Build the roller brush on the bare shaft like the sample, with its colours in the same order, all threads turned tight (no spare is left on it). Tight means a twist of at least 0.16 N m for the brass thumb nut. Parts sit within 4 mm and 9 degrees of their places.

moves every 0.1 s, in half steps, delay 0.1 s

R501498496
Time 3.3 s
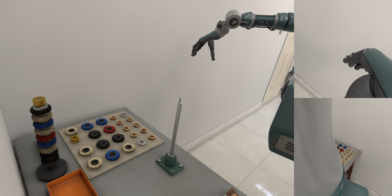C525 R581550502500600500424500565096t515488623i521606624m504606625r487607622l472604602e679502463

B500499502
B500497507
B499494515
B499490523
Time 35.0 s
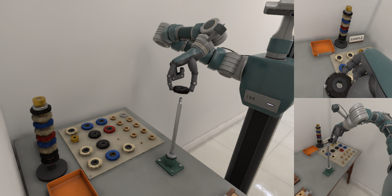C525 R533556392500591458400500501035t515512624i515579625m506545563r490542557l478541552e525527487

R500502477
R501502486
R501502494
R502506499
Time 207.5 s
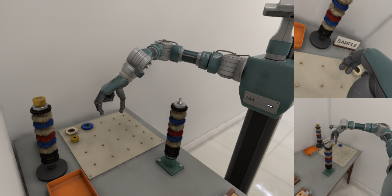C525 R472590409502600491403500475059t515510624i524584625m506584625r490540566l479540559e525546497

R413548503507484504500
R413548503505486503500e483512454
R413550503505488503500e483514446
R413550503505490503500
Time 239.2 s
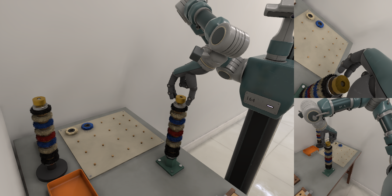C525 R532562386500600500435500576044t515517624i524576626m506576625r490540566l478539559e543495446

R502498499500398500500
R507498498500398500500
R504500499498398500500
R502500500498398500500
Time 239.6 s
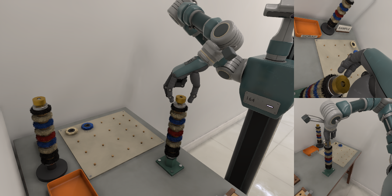C525 R532562386501600500400501498044t515517624i524576626m506576625r490540566l478539559e538499463

R504500501498398500500
R504500499498398500500
R504500501498402500500
R502500500498416500500e488554555
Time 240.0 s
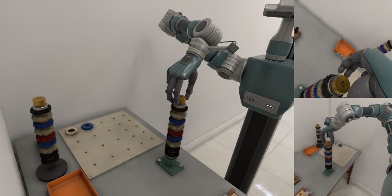C525 R533562386500600500430500429044t515517624i524576626m506576625r490540566l478539559e531512482

R502500500498436500500
R502498499500464500500
R502500499500488500500
hold
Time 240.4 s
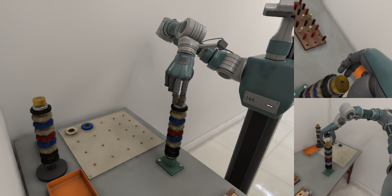C525 R532562386500600500463500407044t515517624i524576626m506576625r490540566l478539559e529521490

R504500501
Rt500502500i499497500m500498500
R502498500500506500500t500505500i499494500m500495500
R502498499500510500500t500505500i500494500
R504500499500508500500t500505500i500494500m500495500
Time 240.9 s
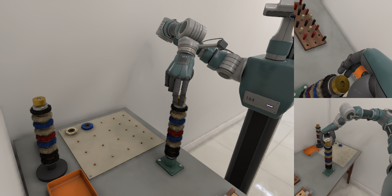C525 R532562386500600500461500408039t515519624i523573626m506574625r490540566l478539559e529521490

R504500499t500504500i500494500m500495500
Rt500504500i500494500m501495500
Rt500501500i500499500m501495500
Rt500503499i500497499m500499499
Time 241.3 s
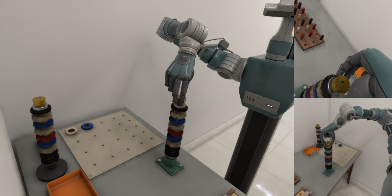C525 R532562386500600500458500409029t515524625i524567626m506568626r490540566l478539559e529520490

R504500501502502500500t501510498i499494498m499497498r500500498l501500499
R504500501502516500500t501516496i499491497m499494497r500500497l501500497
R504498499500536500500r500500497
R504498499500564500500i499491498r500500497l501500497e510460469
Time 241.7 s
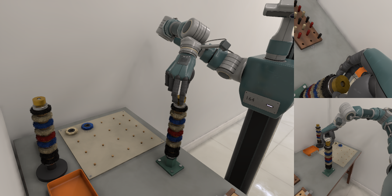C525 R532562386500600500450500413026t514525624i524566625m506567624r490540564l479539557e529519489

R502498499502588500500t503515497r500500497
R502500499502600500500t504515496m500493498r500500497l501501498e521434425
R502500499502602500500t504516496i498490497r500500497l500500498
R502498500502602500500l500500498e528444406
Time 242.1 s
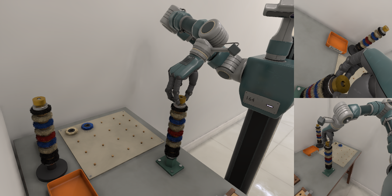C525 R532562386501600500408501462025t514526624i525566626m506566624r490540560l479540554e532508478

R500500500502604500500t504516496r500501497l500500498
R502500499502604500500
R502500500502604500500e526480414
R502500500502604500500r499501499l500501499
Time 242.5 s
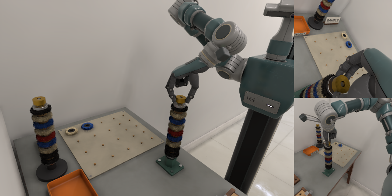C525 R532562386500600500407500537025t514526624i524566625m506566625r490541557l479539552e538498458

R502500500502604500500
R502500500500604500500e511506441
R502500500500602500500t505517495i498490497r500502499l500501499
R502500500500602498500
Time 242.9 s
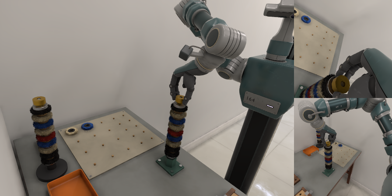C525 R532562386499600500460500592025t514526624i524566625m506566625r490541557l478541551e542497443

R502500500500604498500e498514475
R502500500500604500500
R504498501500604500500
R502500500499604498500
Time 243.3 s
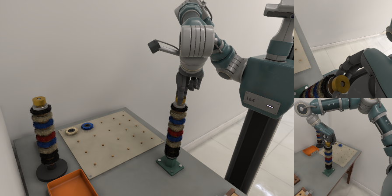C525 R532562386499600501526500597025t515526624i524566625m506566625r490543556l478541551e542500438

R502500500498604500500e466526537
R502498499500604500500e452540558
R502498500499604498500e455536573
R502500500498604500500e464530586
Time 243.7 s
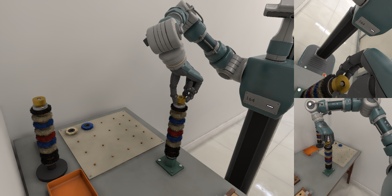C525 R532562386500600501590500543025t515526624i524566625m506566625r490543556l478541551e535505445

R504498499498604500500e470532596
R502498499498604500500e477534601
R502498499498602500500e490524598
R502498499498588500500e499518584
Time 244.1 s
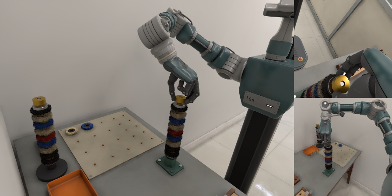C525 R532562386500600501597501477025t515526624i524566625m506566625r490543556l478541551e529511465

R502496499498568500500
R502496499498538500500
R502498499498514501500
Rt504514497m500495499
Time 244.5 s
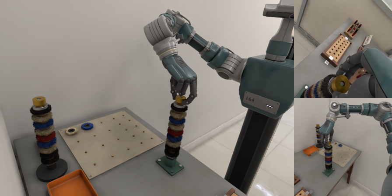C525 R533562386501600501575500433025t515526624i524566625m506566625r490543556l478541551e530512478

Rt504511498i498491498m500497499l500501500
Rt503509498i498493498
R502496500t501504499i499497499m500499499l501500500
R502496500500498500500t499500500i501500500m500501500l500499500
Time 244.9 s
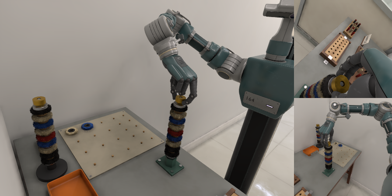C525 R533562386500600500574500432026t516525624i524566626m506566625r490543556l478542550e530512478

R504496501500478500500t500499500i501501500m500501500
R504496501500454500500t500498500i500501500m500502500
R502500499500430500500t500498500i500502500m500502500
R502502499500410500500t500495500i500506500m500505500r500499501l501500501
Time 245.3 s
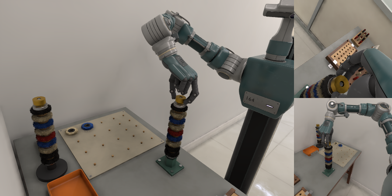C525 R532561386500600500588500452030t516523624i525568626m506569625r490543556l478541551e529513474

R502502499500400500500t500495500i500508500m500507500r500498503l501498503
R504500501500396500500i499506500r500497504l500499504e498508409
R504500501500396500500m501503500r500499506l500499503
R504500501500398500500l501499505e511500422
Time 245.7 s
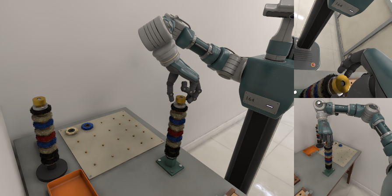C525 R532562386500600499597500525042t515518624i524576626m506576625r490540560l478540554e527516456

R502500499502400500500r500500502e538458429
R502500499502400500500r500500502l501500504e564422436
R504498499500400502500r500500502e566422451
R501498502500400502500r500500502e548450473
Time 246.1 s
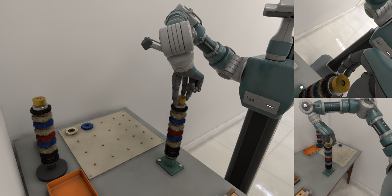C525 R532562386501600500553500585043t516518624i524576626m507576625r490541564l479539559e534508441

R500498502500398500500r500500502
R500500500500398500500e511484507
R502500499498398500500e520468517
R505498497498398500500
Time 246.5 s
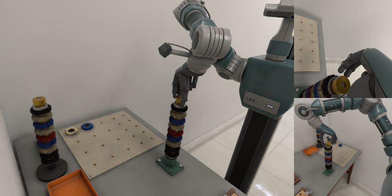C525 R532562386500600500480500598043t516518624i524576626m507576625r490541566l479539560e541500439

R506498500500398500500e501484546
R502500499500398500500
R502500499500398500500
R504500499498398500500e478512579
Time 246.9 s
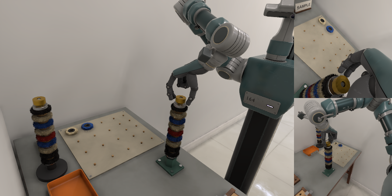C525 R532562386501600500417500555043t516518624i524576626m507576625r490541566l479539560e542496449

R506498500498398500500e468528587
R506498500498398500500
R502500499498398500500
R502500500500398500500
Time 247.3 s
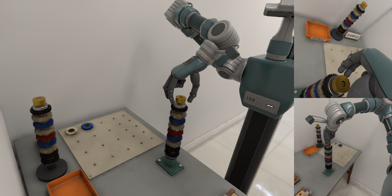C525 R532562386501600500400501491043t516518624i524576626m507576625r490541566l479539560e535501467

R504500501500398500500e478566589
R504500499498400500500
R504500499498414500500
R502500500498434500500
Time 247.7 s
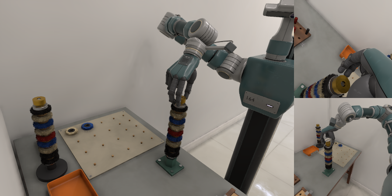C525 R533562386500600501435501424043t516518624i524576626m507576625r490541566l479539560e530515485

R502500499498462500500
R502500499498486500500
R504498499
hold
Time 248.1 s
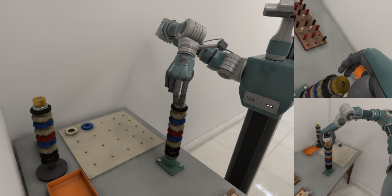C525 R532562385500600500463500407043t516518624i524576626m507576625r490541566l479539560e528522490

hold
hold
R502500500502506500500t499504500i500494499m500496500
R502500500502510500500t499505500m500495500
R502500499500508500500i500494500e504492501
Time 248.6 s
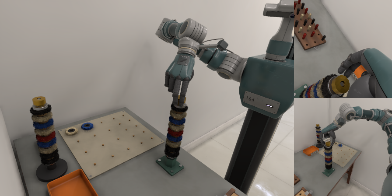C525 R532562386500600500461500408041t515519624i524575626m507575625r490541566l479539560e528521490

Rt500504500i500496500m500495500
R504498501t500504500i500496500m500495500
Rt500501500i500495500m500495500
Rt500498500i500496500m500495500
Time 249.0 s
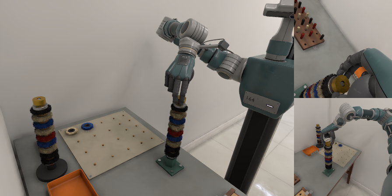C525 R532562386500600500458500409029t515524624i524568625m507568625r490541566l479539560e529520490

R502498499500502500500t500503500i500499500m500499500
R504500499502518500500t501512498i499498499m500498499r500500498l500500498
R504500499502538500500t502519495i499496498m499495497r500500497
R504500499502566500500t502518495i499493498m499492497r500500497l501500497
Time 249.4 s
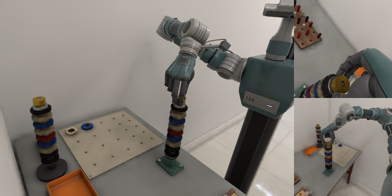C525 R532562386500600501449501414027t514525624i524566625m507567625r490541565l479539559e529519489

R502500499500590500500i499491498m499490497r500500497e516440444
R500498498502600500500r500500497l501501497
R500498498502602500500i499492498r500500497
R502500499501604502500m500491497r500500497l500500498e528446406
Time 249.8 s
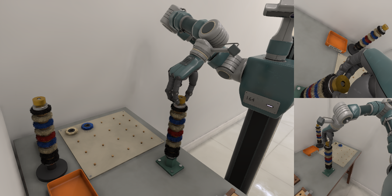C525 R532562386501600500407501463025t514526624i524566625m506567625r490540561l479540555e532508477

R502500500501604502500t502517496r500501497l500500498
R502498500502604500500
R502500500502604499500r500501498l500501498e525480416
R502500500502604500500
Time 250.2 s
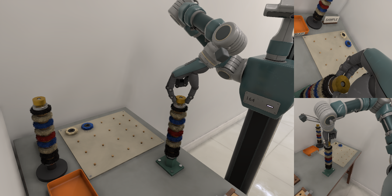C525 R532562386500600500408500539025t514526624i524565625m506566625r490541558l479540553e538499457

R502500500502604500500
R502500500502602500500t503517495r499501499l500501499e510506443
R502500500502602500500
R504500501500602500500
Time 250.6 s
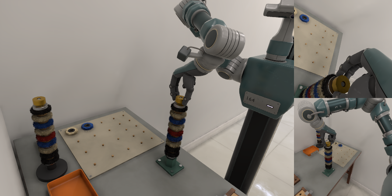C525 R532562386500600500462500592025t514526624i524565625m506567625r490542557l478541551e542498442

R502500500500602500500e495514478
R502500500502602500500
R504498501501602502500
R502500500500604502500
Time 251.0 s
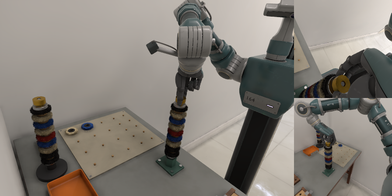C525 R532562386500600501537499593025t514526624i524565625m506567625r490542556l478542551e541500437

R502500500500604502500e472520538
R504498501500602500500e458532560
R504498501500602500500e456536576
R502500500500602502500e461536589
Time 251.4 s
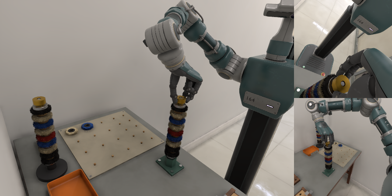C525 R532562386500600501587500549025t515526624i524566625m506567625r490542556l478542551e535504445

R504498501500602502500e467536597
R504498501500604502500e479532602
R502498499500600502500
R502498499498584501500e500512581
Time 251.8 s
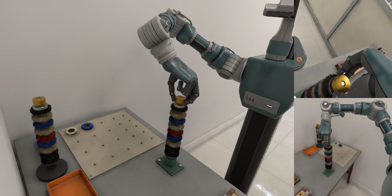C525 R532563386500600502594500465025t515526624i524566625m506567625r490542556l478542551e529511465

R504498499498562501500
R502498499498534501500
hold
hold
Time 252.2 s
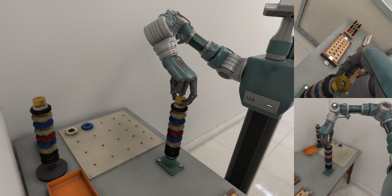C525 R533563386501600501574500433025t513526624i524565625m506567626r490542556l478542551e530512478

R502496499t504512497i499494498m500492497
Rt501504499i499498499m500497499
Rt500499500i500501500m500501500
R502496500500498502500t500499500i500502500
R502496500500478500500t500499500i500502500m500502500
R502498500500452500500t500498500i500502500m500502500
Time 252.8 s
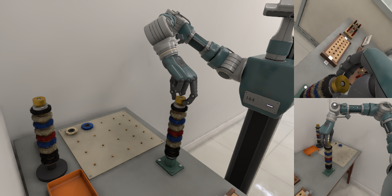C525 R533562386500600500576500435029t513524624i524568625m507569626r490542556l478542551e530512478

R502502499500426500500t500495500i500506500m500506500r500499501l500499501
R502502499500408500500t501493500i500507500m500507499r500499504l500500503
R504500499500400500500t501495500l500499503
R504500501500398500500t501498500m500502500r500499507l501498505
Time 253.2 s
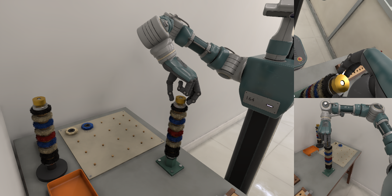C525 R532562386500600500598500478039t513520624i524573625m507574626r490541558l478541552e527515465

R503500503500398500500l501498504e507504415
R504500501502398500500r500500504l500500503e515496423
R504500499502400500500i499501500r500500502l500500502e540456430
R502500499500402500500e565420438
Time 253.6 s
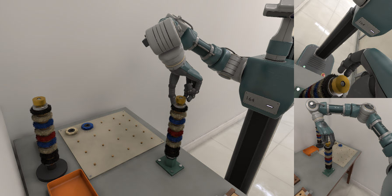C525 R532562386501600500585500552043t514518624i524575625m507577625r490540565l478539558e528516448

R504496501500400502500e566424452
R501498502500398502500l501500501e544452472
R500500502500398500500
R500500500500398500500e508488508
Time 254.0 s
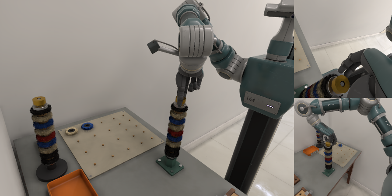C525 R532562386500600500526500596044t514518624i523576625m507577625r490540566l478539559e540501438

R502500499500398500500e518472517
R505500497500398500500e517468529
R507498498500398500500
R504500499499398498500e487496559
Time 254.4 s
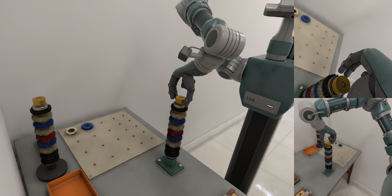C525 R532562386500600500452500587044t514518624i523576625m507577625r490540566l479539559e543496442

R502500500499400498500
R502498499500400500500
R505498497498398500500
R504500499498398500500
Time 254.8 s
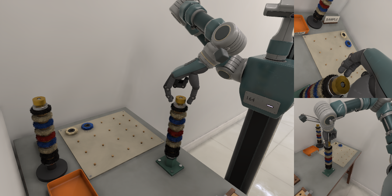C525 R532562386501600501402500520044t514518624i523576625m507577625r490540566l479539559e539497457

R504500501498400500500
R504500501498400500500
R504500499498398500500
R504500501500400500500e483568576
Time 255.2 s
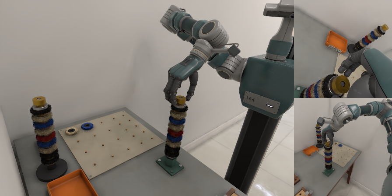C525 R532563386501600500411501454044t514518624i523576625m507577625r490540566l479539559e532508477

R504500501500416500500
R502498499498436500500
R502500499498464500500
hold
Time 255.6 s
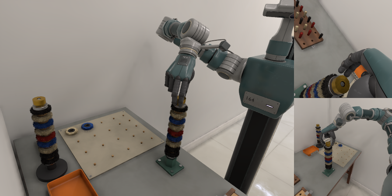C525 R532562386500600501455500411044t514518624i523576625m507577625r490540566l479539560e529520489

hold
hold
hold
R502498500500506500500t501505501i500496501m500495500
R502498499500510500500
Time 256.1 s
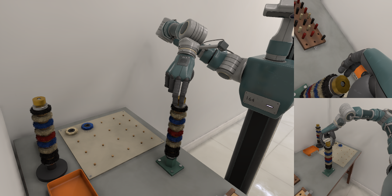C525 R532563386500600500460500408044t514518624i523576625m507577625r490540566l479539560e529521490

R504498499500508500500i500495500m500495500
Rt500505500i500493500m500495500
Rt500506500i500493500m500495500
Rt500501500i500494500m500494500
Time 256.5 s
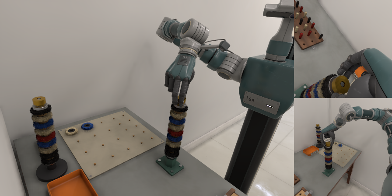C525 R533562386500600500455500411032t515523625i523570626m507570626r490540566l479539560e529520489

Rt500500499i500493499m500494499
Rt500510498i500495499m500497499
Rt502523494i499492497m499494497r500500498l500500498
Rt503534488i498487495m499489494r500500497
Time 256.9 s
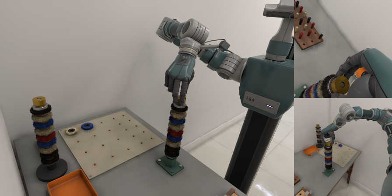C525 R532562385500600500455500411027t515523625i524564626m507566626r490540566l479539560e529520489

Rt503534488i498485495m499486494r500500497l501500497
Ri498484495r500500497
R502498499500506500500r500500497l501501498
R502498499500512500500r500500497l500500498
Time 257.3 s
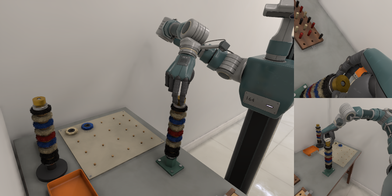C525 R533563386500600500455500411024t516527624i524565625m506566625r490540563l479539557e529520489

R502498499500520500500m500485494r500500497l500500498e506484493
R502498499500526500500
R502498499502528500500r500501497l500501498
R502498499502528500500
